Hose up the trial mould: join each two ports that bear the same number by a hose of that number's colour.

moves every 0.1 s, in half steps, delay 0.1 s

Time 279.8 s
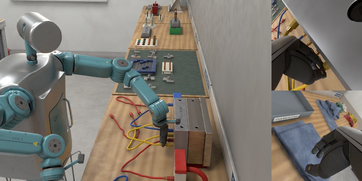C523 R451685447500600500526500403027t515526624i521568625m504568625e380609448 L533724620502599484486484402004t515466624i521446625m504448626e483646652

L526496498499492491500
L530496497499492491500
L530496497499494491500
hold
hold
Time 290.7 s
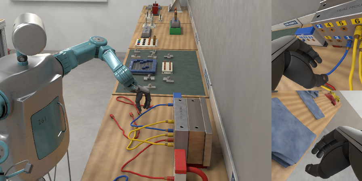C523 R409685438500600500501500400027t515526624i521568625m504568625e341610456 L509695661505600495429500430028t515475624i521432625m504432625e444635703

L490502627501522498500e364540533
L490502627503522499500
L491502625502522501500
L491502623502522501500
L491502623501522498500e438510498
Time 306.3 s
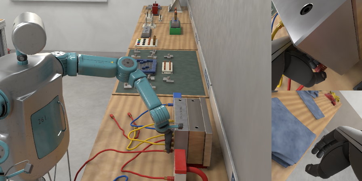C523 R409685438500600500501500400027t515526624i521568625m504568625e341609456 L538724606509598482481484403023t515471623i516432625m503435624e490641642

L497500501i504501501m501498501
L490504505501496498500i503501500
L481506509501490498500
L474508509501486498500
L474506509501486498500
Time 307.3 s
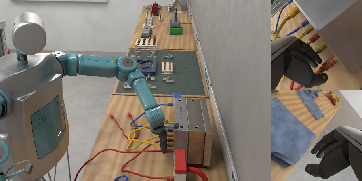C523 R409685438500600500501500400027t515526624i521568625m504568625e341609456 L533725608512598484490485402025t515473624i521433625m505434625e489642644

Li500504500m499504500
Li500505500m500504500
Lt500497500i500505500m500505500
Lt500497500i500505500m500505500
Lt500499500i500505500m500505500
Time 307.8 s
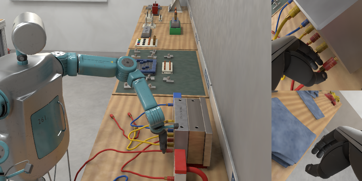C523 R409685438500600500501500400027t515526624i521568625m504568625e341609456 L532725608512598484490485402014t515469624i521440625m504440625e489642645

Lt500502500i500505500m500505500
Li500505500m500505500
Li500501500m500505500
Lt500494499i500505498m500501499
Lt501481495i499512495m500504497
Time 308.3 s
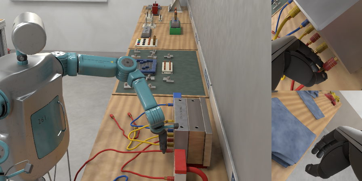C523 R409685438500600500501500400027t515526624i521568625m504568625e341609456 L532725608512598484490485402010t515471624i521444626m504447625e489642645

Lt502477493i499515494m501506497
hold
Lt503475490i499518492m501508496
Lt503470488i498521491m500510495
Lt503466484i495523489m500512494
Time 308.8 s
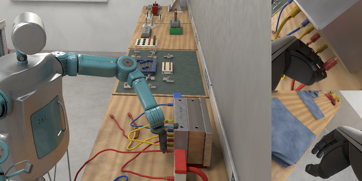C523 R409685438500600500501500400027t515526624i521568625m504568625e341609456 L532725608512598484491485402006t517467624i526446625m505447625e489642645

Lt502462481i493524488m500513493
Lt504458477i496529484m501515492
Lt505457475i496531482m503516491
Lt506456475i497532482
Lm502516491
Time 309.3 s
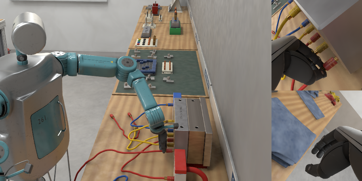C523 R409685438500600500501500400027t515526624i521568625m504568625e341609456 L532725608512598484490485402004t516466624i521446626m503448625e489642645

hold
hold
L504498501500500506500i496533482m502517491
L508494502500500513500
L512492502
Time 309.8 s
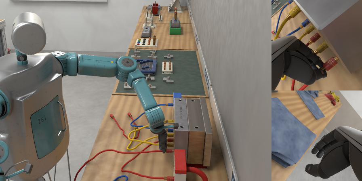C523 R409685438500600500501500400027t515526624i521568625m504568625e341609456 L532725608509598484490485402004t517466624i522447626m504449626e489642644

L516494501t505454474i496533481m501517490
L523494501499498497500
L527494500
L530494499497498495500
L534492498
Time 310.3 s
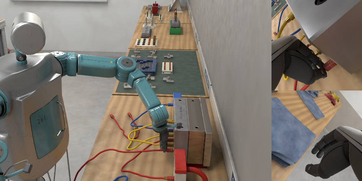C523 R408685438500600500501500400027t515526624i521568625m504568625e341609456 L533724608505599484491484402003t516466624i521447626m503449626e490642643

L534494500
hold
L513496500499498496500i496534481m502518490
L497502501501500498500e501492504
L493502502500500500500
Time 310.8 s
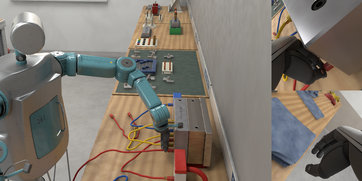C523 R409685438500600500501500400027t515526624i521568625m504568625e341609456 L534724608506598484491484402003t517466624i521447626m504449626e490641643

L496502501
Lt505454474
Lt503460480i496529485m501515491
Lt503458479i496530484m501516491
Lt504454475i495533482m501517490
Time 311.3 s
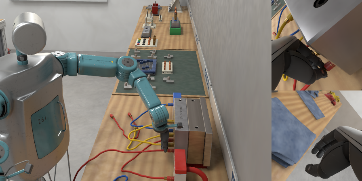C523 R409685438500600500501500400027t515526624i521568625m504568625e341609456 L534724608506598483491484402004t517467625i522448626m503450626e490641643

Lt505452473i495534480m503518489
hold
Lt505454475i495531482m502517490
Lt504457479i496528485m502516491
Lt503461483i496525487m502514492
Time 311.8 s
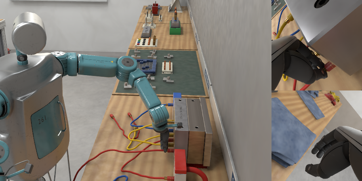C523 R409685438500600500501500400027t515526624i521568625m504568625e341609456 L534724608507598484491484402003t517467625i522449626m503450627e490641643

Lt502465486i496523489m502513493
L498500499t501470488i497518492m501508494
L501500498t500487495i499500499m501496497
L496484499t499502498i499487500m502485499
L490460499503502499500t499507499i498484499m501485499
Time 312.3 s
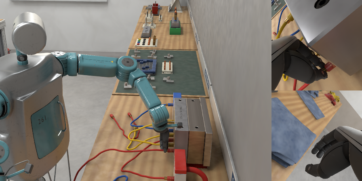C523 R409685438500600500501500400027t515526624i521568625m504568625e341609456 L534723608506598484491484402006t516467625i523446627m503446626e490640644

L480440502506500500500t499512500i499484498m501486500
L470432501509500499500t499508501i500491500m501493500
L460422500513500500500t500503500i500498500e501454509
L452412500517500499500e498444506
L456418501517500499500e497452501
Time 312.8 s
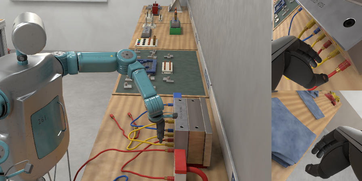C523 R409685438500600500501500400027t515526624i521568625m504568625e341609456 L526706609508599491490492401029t515475624i521431625m504431625e490629647

L466438502513500500500
L479468502508500502500
hold
L500498500502500501500
hold
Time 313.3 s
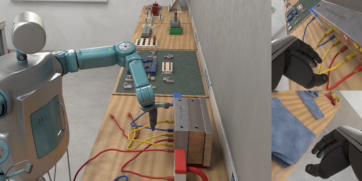C523 R409685438500600500501500400027t515526624i521568625m504568625e341609456 L520695609508600499490500400028t515475624i521432625m504431625e489625647

hold
hold
L488492524499506502500
L476482551499512502500
L464478581499520502500
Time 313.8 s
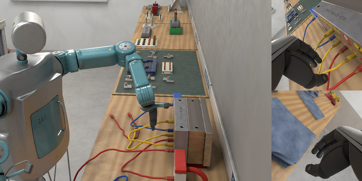C523 R409685438500600500501500400027t515526624i521568625m504568625e341609456 L519694612507600499487500401028t515475624i521432625m504431625e488624654

L457480598501524504500
L453484605501526504500
L453484605501526504500
L451486604503526505500
L450488606503528503500
